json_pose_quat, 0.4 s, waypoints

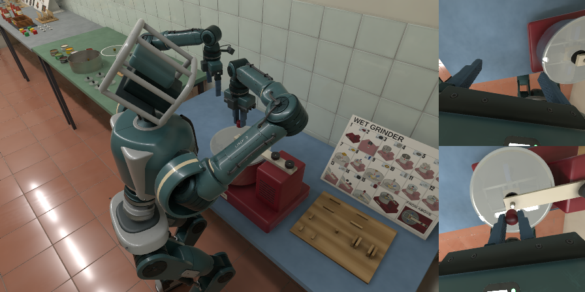R 352 24 316, 1 -1 -100, 25 -97 1, 23. L 363 248 354, -1 1 -100, -18 -98 0, 110. Base. Camera -117 -727 952, 34 68 -65, 88 -48 -4
{"right": {"position": [0.352, 0.024, 0.316], "rotation": [0.005, 0.992, 0.128, 0.006], "gripper": 0.023}, "left": {"position": [0.363, 0.248, 0.354], "rotation": [0.003, -0.996, 0.091, 0.005], "gripper": 0.110}, "base": [0.000, 0.000, 0.000]}

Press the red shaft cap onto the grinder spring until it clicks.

{"right": {"position": [0.353, 0.022, 0.307], "rotation": [0.004, 0.992, 0.128, 0.006], "gripper": 0.000}, "left": {"position": [0.364, 0.248, 0.355]}}
